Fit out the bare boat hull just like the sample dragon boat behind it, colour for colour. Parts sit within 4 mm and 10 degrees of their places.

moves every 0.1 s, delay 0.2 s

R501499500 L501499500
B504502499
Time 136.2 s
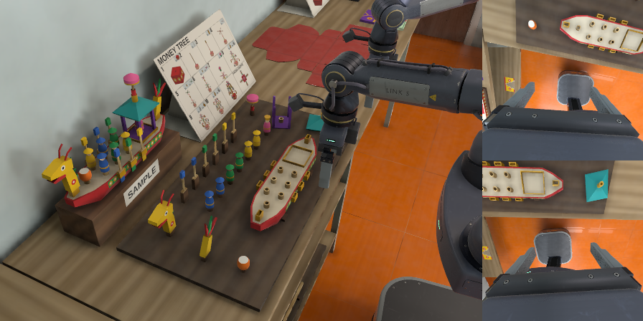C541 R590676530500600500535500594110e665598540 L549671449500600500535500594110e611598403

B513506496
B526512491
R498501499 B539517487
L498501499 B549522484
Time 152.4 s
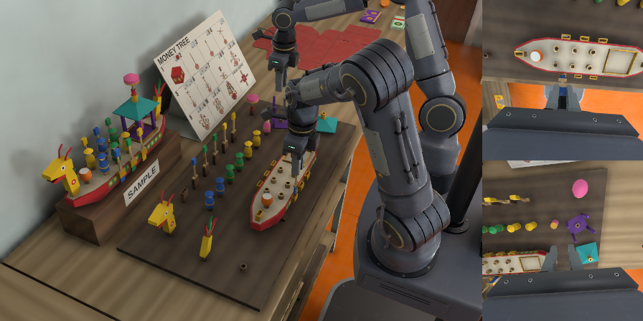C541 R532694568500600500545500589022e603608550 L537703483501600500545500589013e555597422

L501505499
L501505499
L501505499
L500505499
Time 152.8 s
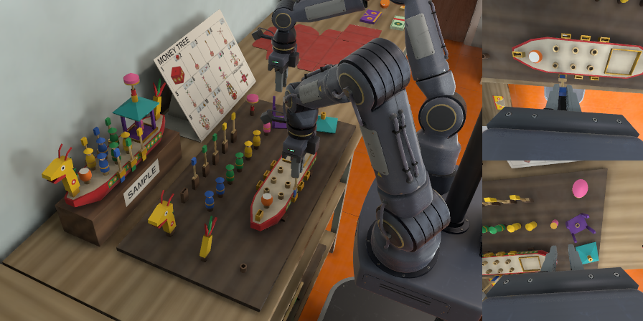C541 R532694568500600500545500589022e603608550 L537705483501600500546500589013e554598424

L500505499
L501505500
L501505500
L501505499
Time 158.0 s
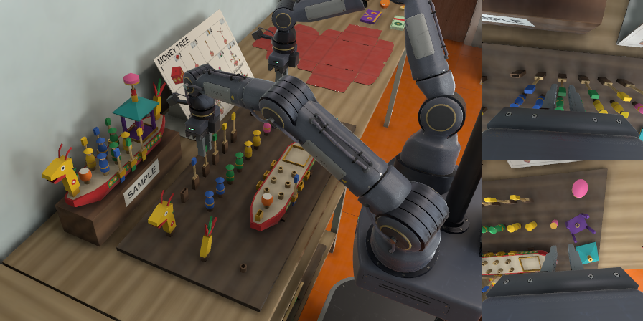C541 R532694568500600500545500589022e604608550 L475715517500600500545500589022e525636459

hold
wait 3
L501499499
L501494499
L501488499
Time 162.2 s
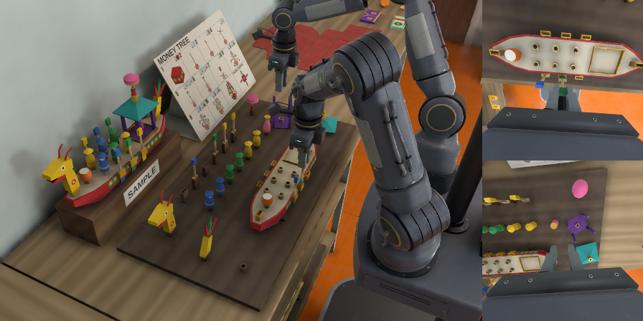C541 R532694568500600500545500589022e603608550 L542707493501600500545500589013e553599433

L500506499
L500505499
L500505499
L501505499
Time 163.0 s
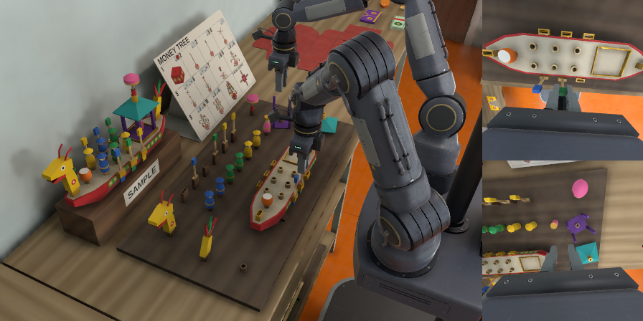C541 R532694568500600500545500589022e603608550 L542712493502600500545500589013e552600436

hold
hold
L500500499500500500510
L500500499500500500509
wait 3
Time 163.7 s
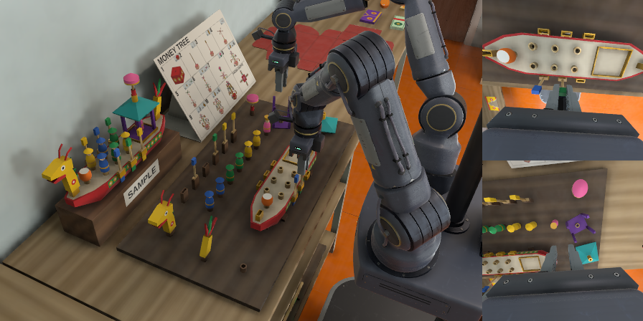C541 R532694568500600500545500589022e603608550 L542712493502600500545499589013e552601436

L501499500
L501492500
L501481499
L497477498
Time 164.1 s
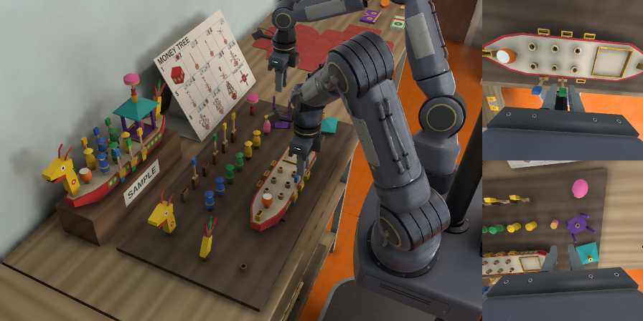C541 R532694568500600500545500589022e603608550 L542712493502600500545500589022e552601436

L489483497
L476493494500500500503
L462502491
L452508489500500501506
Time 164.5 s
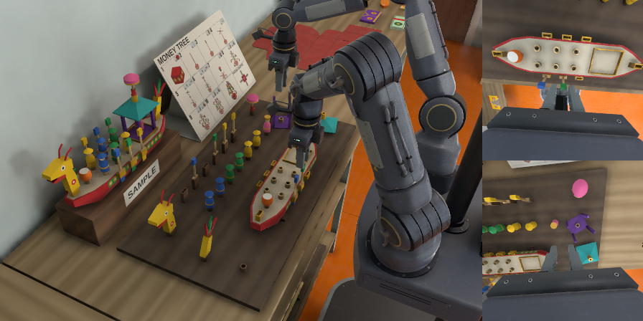C541 R532694568500600500545500589022e603608550 L540705493502600500545499589022e553599432

L448511488
L447512488500500501503
L446513488
L446513488
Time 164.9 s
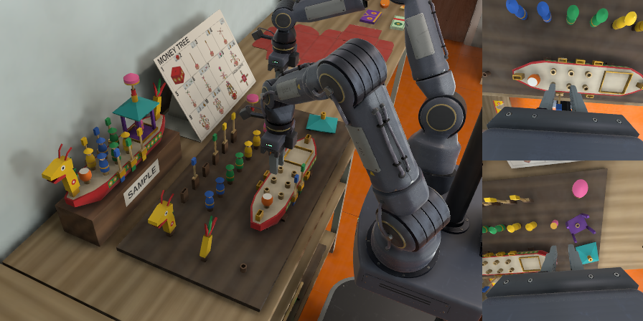C541 R532694568500600500545500589022e603608550 L521707489501600500545500589028e546602431

L447513489
L447512489
L450511489
L459510491
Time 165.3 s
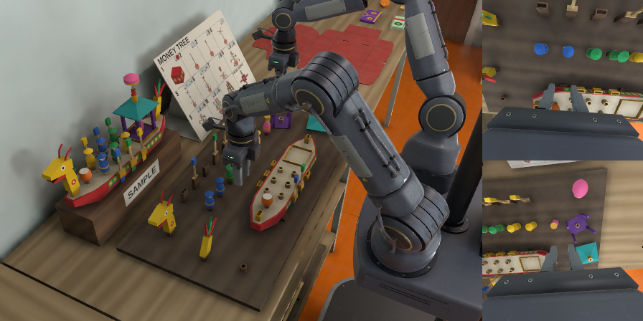C541 R532694568500600500545500589022e603608550 L498713485501600500545500589031e536610433

L473507494
L486503497
L495500498
hold
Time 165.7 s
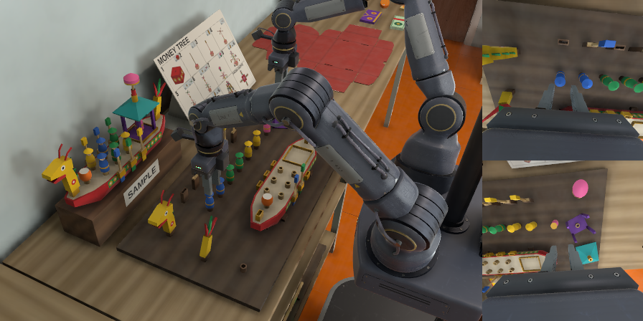C541 R532694568500600500545500589022e603608550 L481718482501600500545500589031e527617434

hold
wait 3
L501499500
hold
L501499500
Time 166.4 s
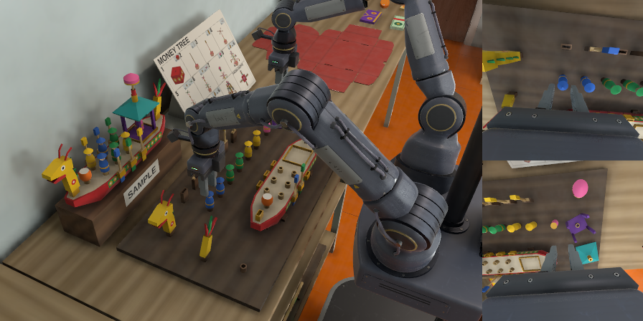C541 R532694568500600500545500589022e603608550 L479718481500600500545500589031e527618434

L501499500
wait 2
L501509500500500501500
L502519499
L502526499
L501526499
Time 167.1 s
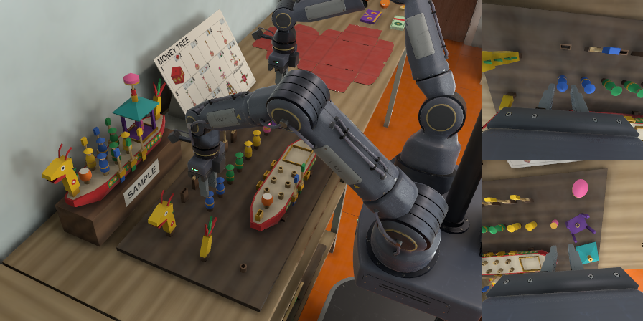C541 R532694568500600500545500589022e603608550 L480720482500600500545500589031e527618435

L500521499
L500513499
hold
L501501500
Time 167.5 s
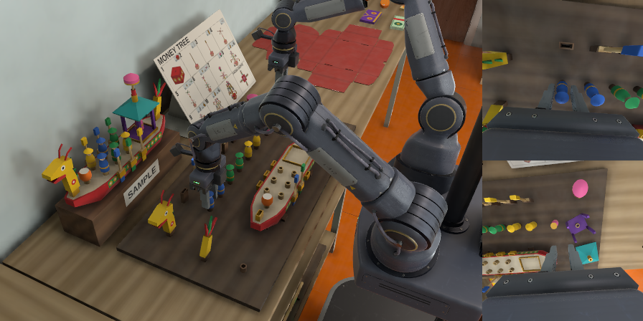C541 R532694568500600500545500589022e603608550 L480730482500600500545500589031e523623437

hold
L501499500501500500488
hold
hold
hold
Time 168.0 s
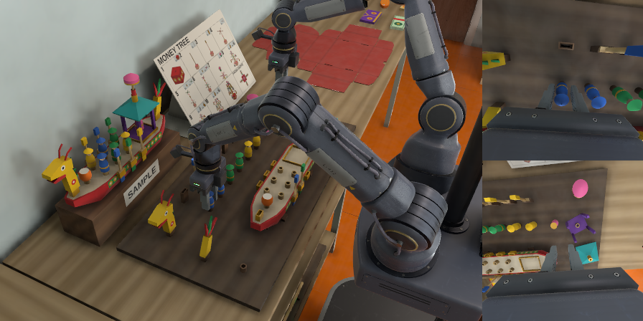C541 R532694568500600500545500589022e603608550 L480731482500600500545500589031e523623438

hold
hold
L501495499500500500496
L502487499
L508475500
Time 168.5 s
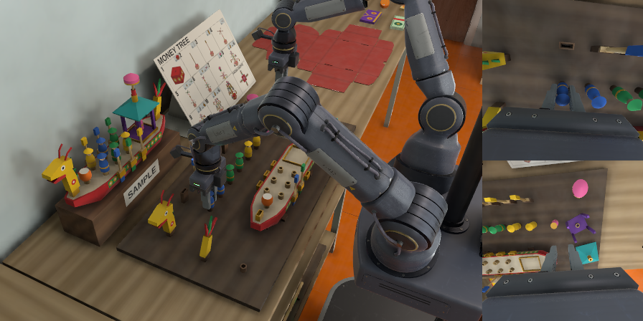C541 R532694568500600500545500589022e603608550 L480731482500600500545500589022e523623437

L519464500
L532462500
L544465499
L550476499
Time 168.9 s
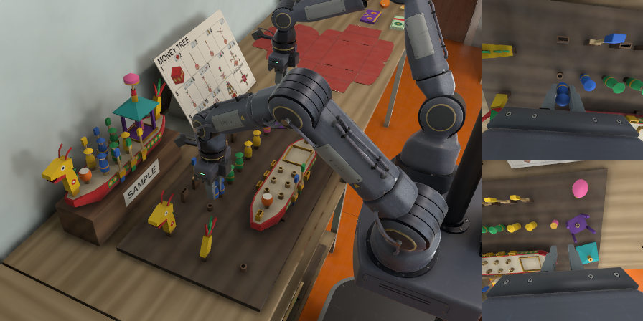C541 R532694568500600500545500589022e603608550 L485720482499600501545500589022e527617435

L551488500
L551498500
L551501500e517489494
L549503499
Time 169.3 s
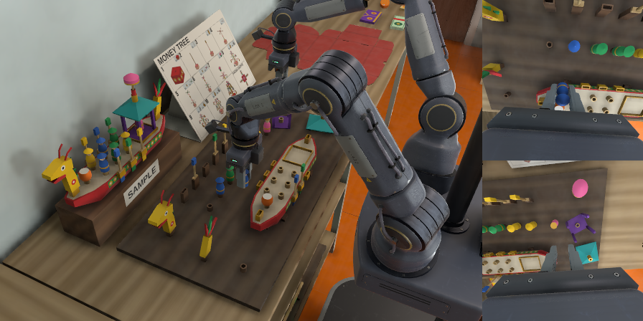C541 R532694568500600500545500589022e603608550 L505711482499600500545500589022e540606430

L545507499
L533509499
L519509500
L508506500
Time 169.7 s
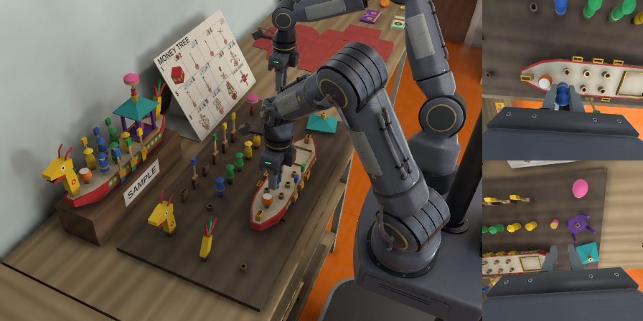C541 R532694568500600500545500589022e603608550 L525714481499600500545500589022e547602428

hold
hold
hold
hold
hold
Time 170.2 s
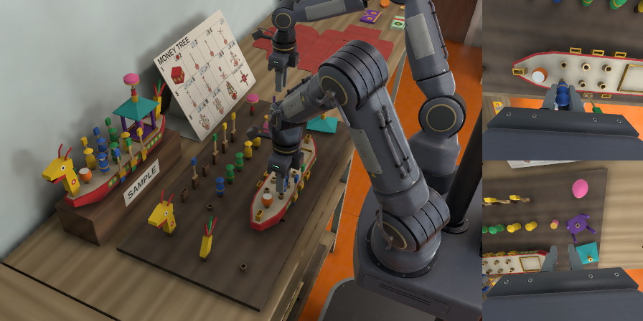C541 R532694568500600500545500589022e603608550 L528716481500600500545500589022e547602429

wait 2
L500501499
L499502499499500499500
L499503499
L500503500
L501504499
L501504499
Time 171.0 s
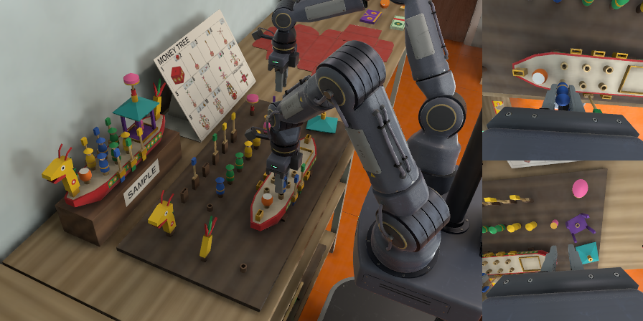C541 R532694568500600500545500589022e603608550 L527717481501600499545500589022e546602430

L501504499
L501503499
L501503499
L501503500
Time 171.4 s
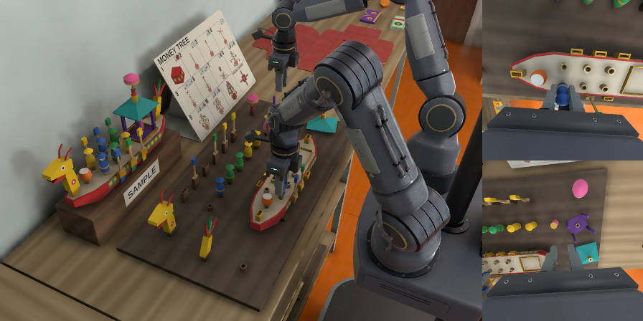C541 R532694568500600500545500589022e603608550 L527719481501600499545500589022e546603431

L501502500
hold
hold
L500500499501500500510
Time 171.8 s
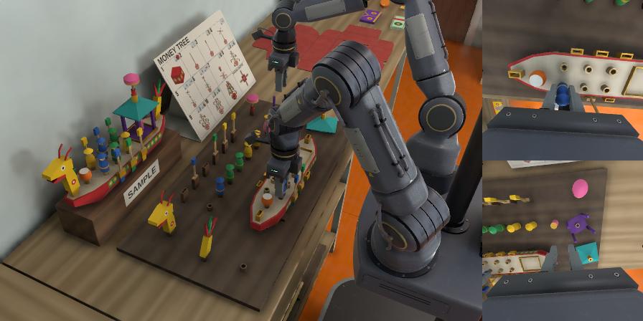C541 R532694568500600500545500589022e603608550 L527720481501600499545500589022e545603432

L500500499501500500509
hold
hold
hold
hold
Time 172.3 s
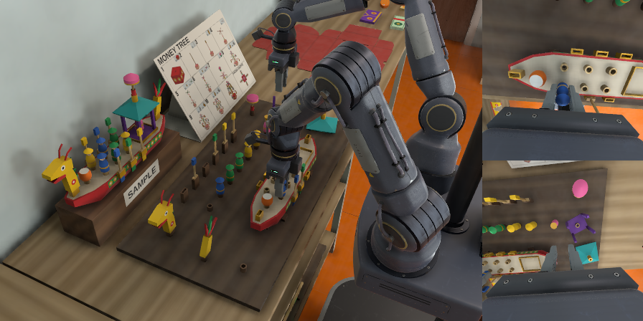C541 R532694568500600500545500589022e603608550 L527720481501600500545500589022e545603432

L501494500
L501485500
L501475499
L501466499
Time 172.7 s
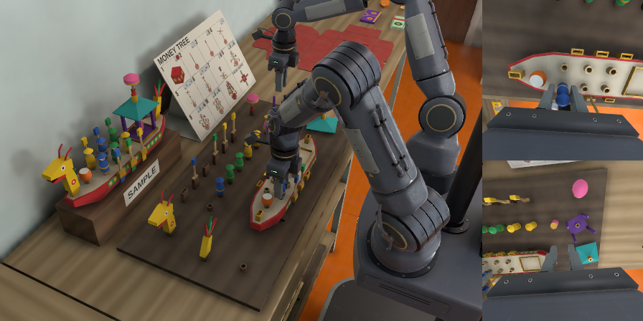C541 R532694568500600500545500589022e603608550 L527719481501600500545500589031e545603431

L496468503
L487478510
L476494518
L465508527
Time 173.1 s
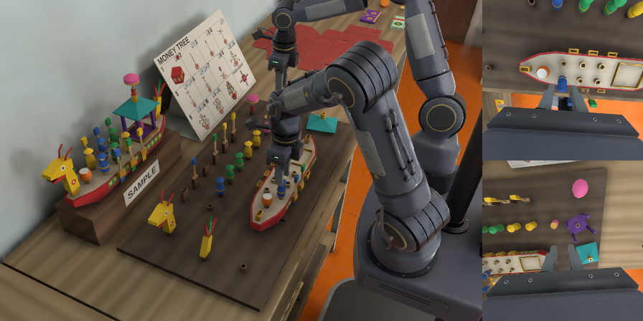C541 R532694568500600500545500589022e603608550 L527707482501600500545499589031e550600425

L459517531
L456520533500500501500
L458519532
L458517532
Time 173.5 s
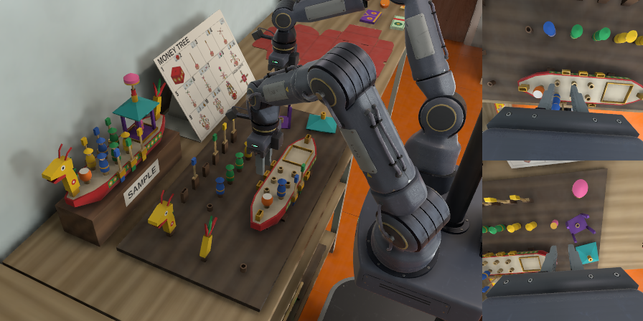C541 R532694568500600500545500589022e603608550 L513709493501600500545500589031e542606435

L464514527
L476509518
L488505508
hold
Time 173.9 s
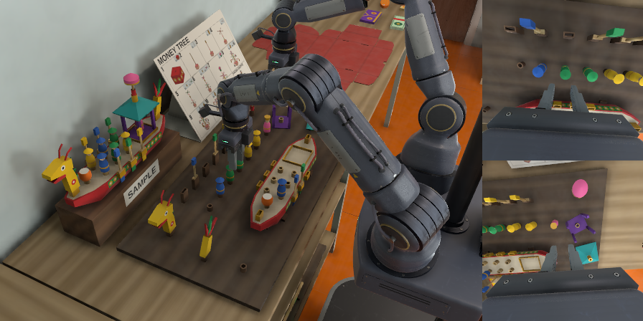C541 R532694569500600500545500589022e603608550 L496716506501600499545500589031e532619448

hold
hold
L501499500
hold
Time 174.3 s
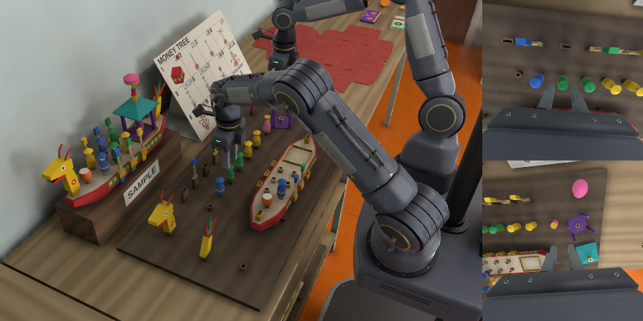C541 R532694568500600500545500589022e604608550 L493718508500600500545500589031e531621450

hold
hold
L501508499
L501518500
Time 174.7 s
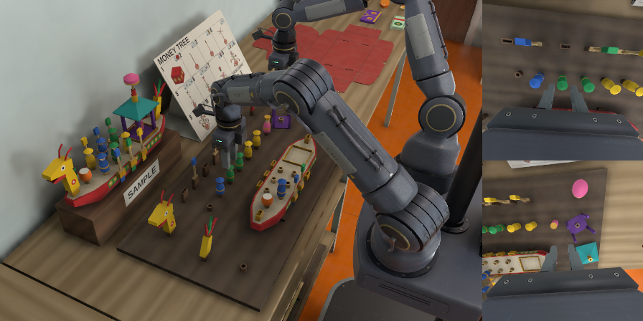C541 R532694568500600500545500589022e603608550 L493718508500600500545500589031e531621450

L501526499
L500527499
L500521499
L501513499
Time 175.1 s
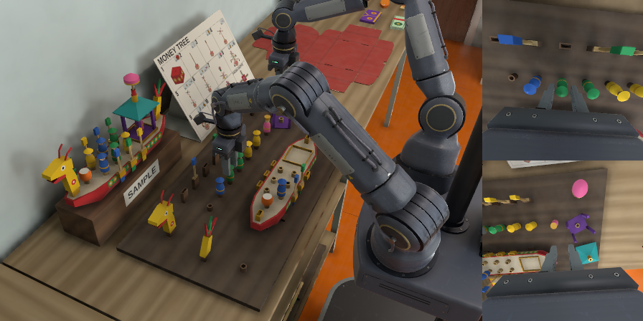C541 R532694569500600500545500589022e603608550 L493726508500600500545500589031e529624452

L501505499
hold
hold
L500499499501499501488
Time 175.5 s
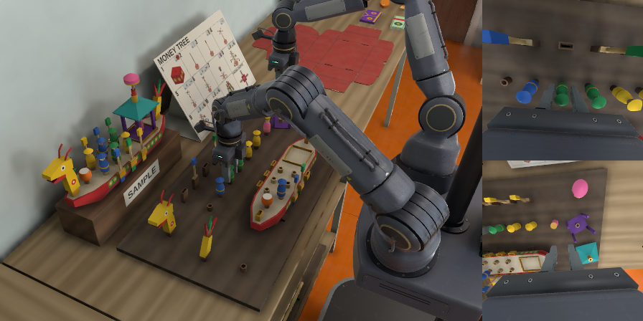C541 R532694568500600500545500589022e603608550 L493731508500600500545500589031e528627454

hold
L501499499500500500500
hold
L501497500
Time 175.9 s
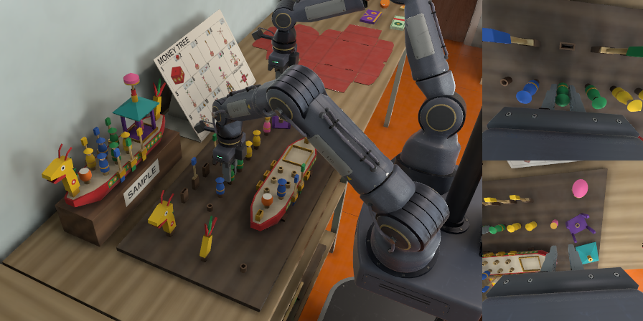C541 R532694568500600500545500589022e603608550 L493731508499600501544500590023e528627454

L502483499
L505468498
L518459493
L531462487
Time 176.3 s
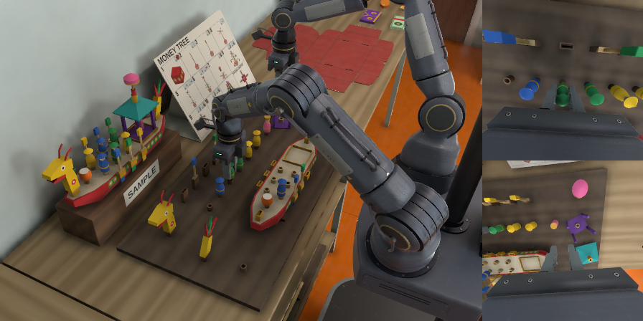C541 R532694569500600500545500589022e603608550 L493727508500600500545500589022e528626453

L542476482
L547491480
L547500480e516482484
L548500480
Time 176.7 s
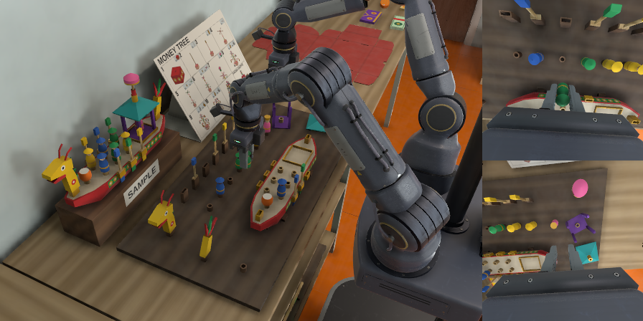C541 R532694568500600500545500589022e603608550 L507714503499600501545500589022e537613446

L548501481
L545502482
L531503487
L516502493500500499500
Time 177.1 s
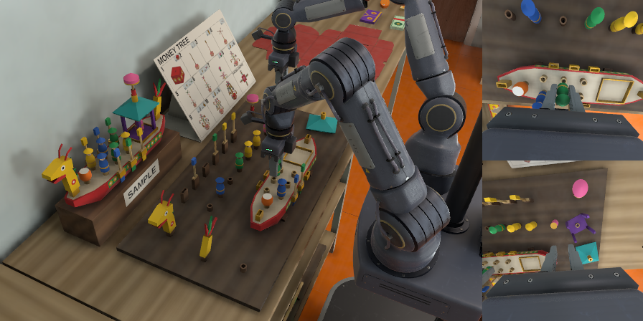C541 R532694568500600500545500589022e603608550 L527715495499600500545500589022e545605439

L506501497
hold
hold
hold
hold
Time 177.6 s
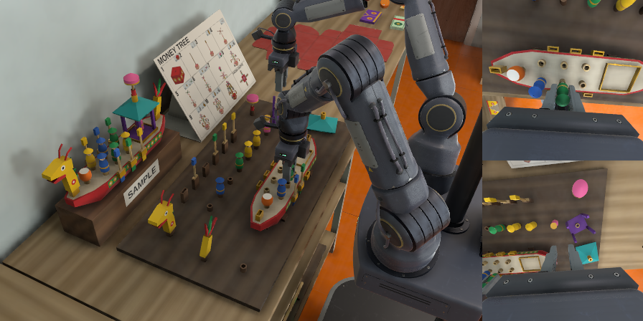C541 R532694568500600500545500589022e603608550 L533716492500600500545500589022e548603437

L501500499
L500502499
L500503499
L500503499
L501503499
L501504499
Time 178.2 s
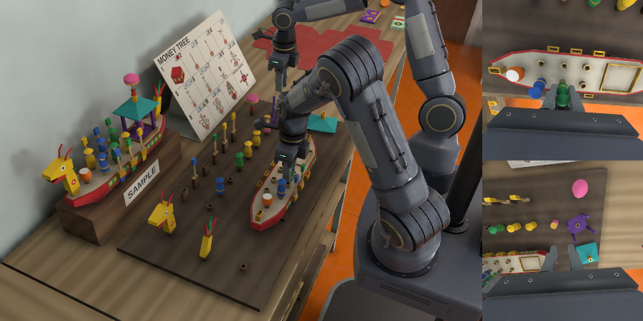C541 R532694568500600500545500589022e603608550 L533717492500600500545500589022e548603438

L501504499
L500504499
L500503499500500501500
L500503499
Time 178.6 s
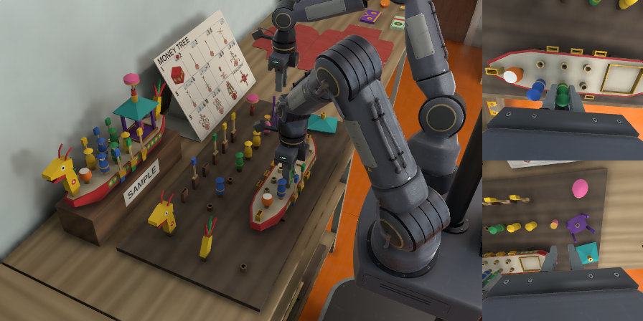C541 R532694568500600500545500589022e603608550 L533718492500600500545500589022e547604439

L501502500
hold
hold
hold
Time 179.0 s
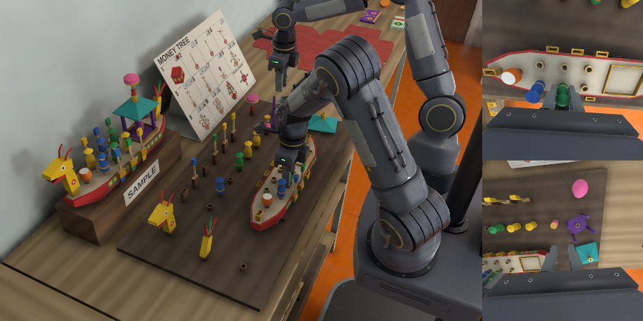C541 R532694568500600500545500589022e603608550 L533720492500600500545500589022e547604440

hold
L500500499
hold
L500500498
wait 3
L500500499500500500510
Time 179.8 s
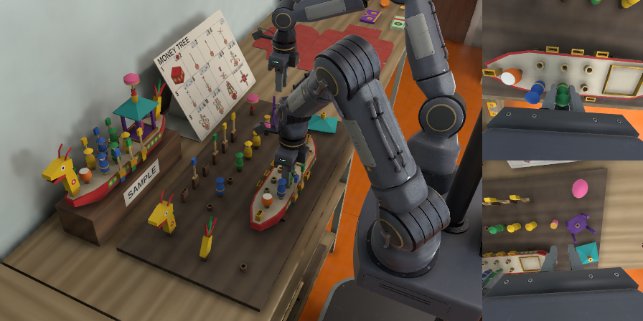C541 R532694568500600500545500589022e603608550 L533720492500600500545500589022e547604440

L500500499500500500509
hold
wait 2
L501499500
L501494500
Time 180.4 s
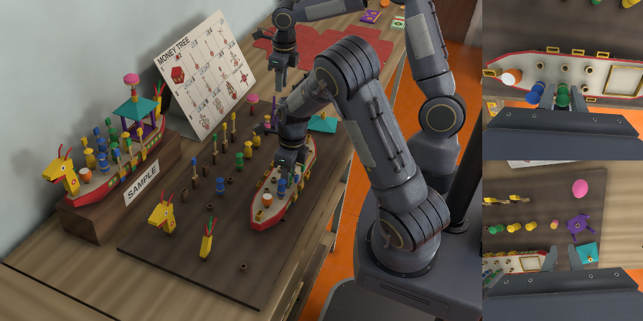C541 R532694568500600500545500589022e603608550 L532720492500600500545500589031e547604440

L501486499
L501476499
L501468499
L498469500
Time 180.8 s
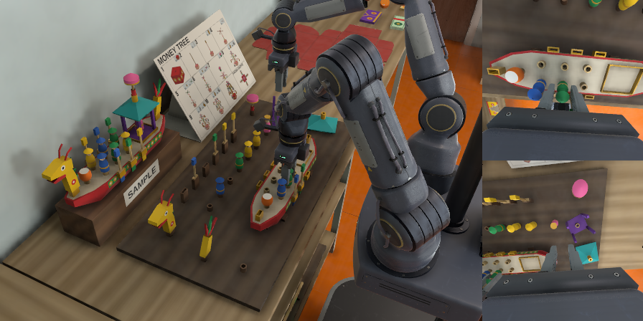C541 R532694568500600500545500589022e603608550 L532717492500600500545500589031e548603438

L493479500
L482491500
L469501500
L458508501
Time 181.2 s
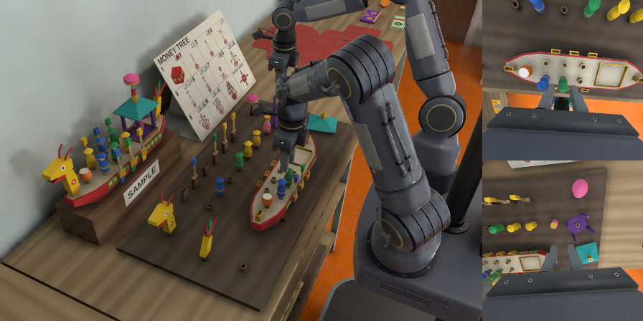C541 R532694568500600500545500589022e603608550 L530706492500600500545500589031e551600432

L452512502
L448514502
L448516502
L451516502
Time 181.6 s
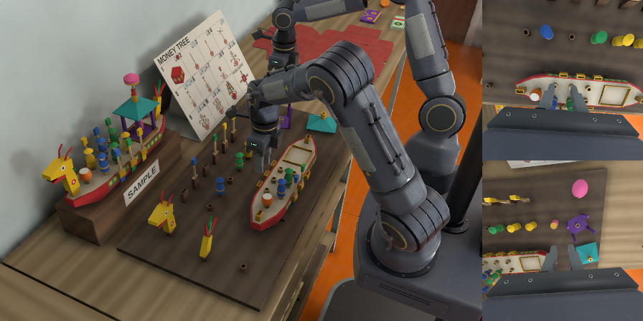C541 R532694568500600500545500589022e603608550 L512710493500600500545500589031e543605435

L453515501
L462511501
L474507501
L486503501
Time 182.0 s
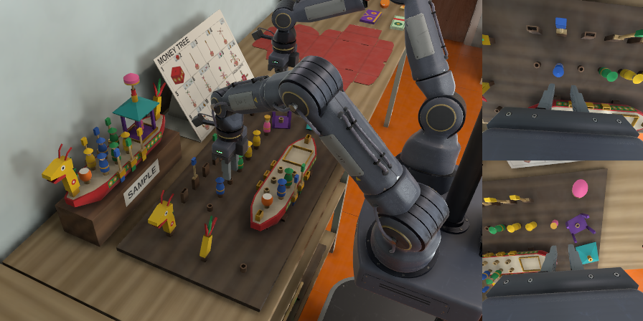C541 R532694568500600500545500589022e603608550 L492716494500600500545500589031e533615440

hold
L500500499
hold
hold
hold
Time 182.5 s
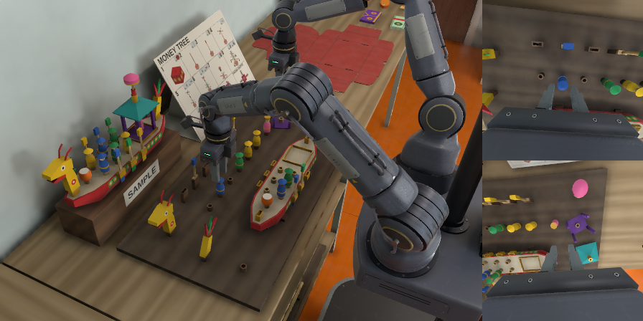C541 R532694568500600500545500589022e604608550 L486718495500600500545500589031e529619442

L501508499
L501518499
L501526499
L501527499
L501521499
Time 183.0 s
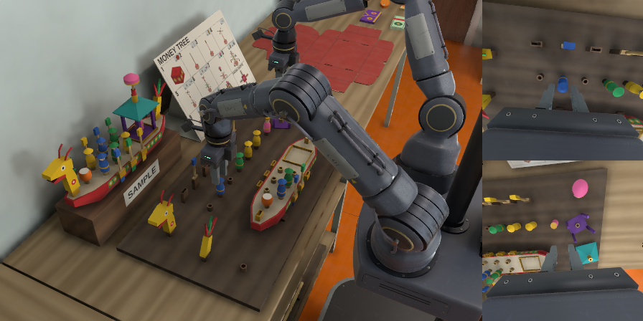C541 R532694568500600500545500589022e603608550 L486721495500600500545500589031e528620443

L501513499
L501506499
hold
hold
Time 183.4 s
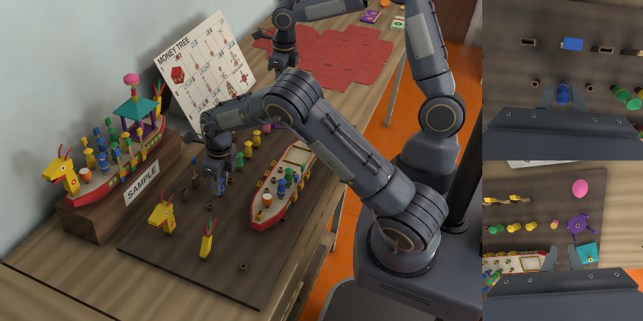C541 R532694568500600500545500589022e603608550 L486731495500600500545500589031e525624446

L501499499500500500488
hold
hold
L500499500
hold
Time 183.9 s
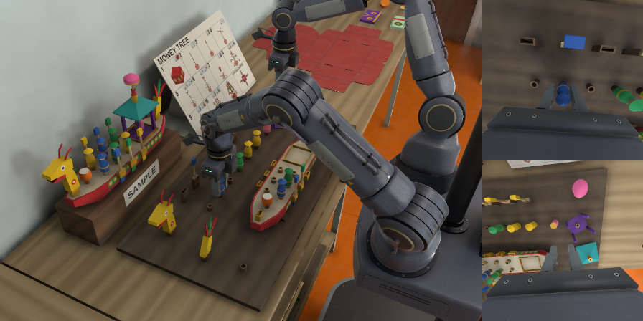C541 R532694568500600500545500589022e603608550 L486731495500600500545500589024e525624446

hold
L501498499500500500496
L501492499
L503484499
L512474500
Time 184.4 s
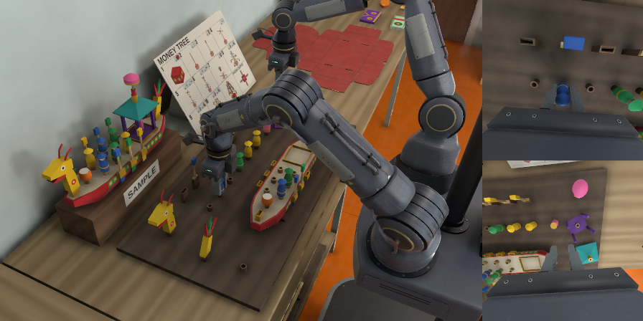C541 R532694568500600500545500589022e603608550 L486731495500600500545500589022e525624446

L525469501
L537467502
L544472502500500499500
L547482502
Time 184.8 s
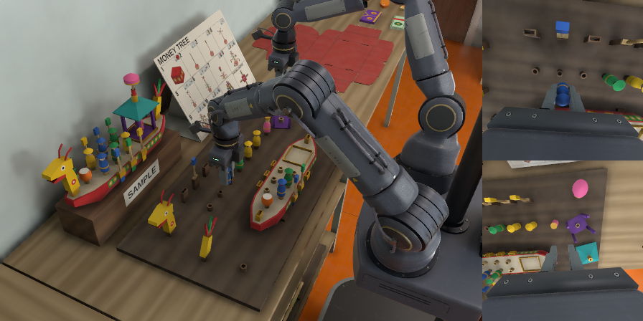C541 R532694568500600500545500589022e603608550 L493720495499600500545500589022e530618443

L547493502
L546501502
L542504502
L531504501
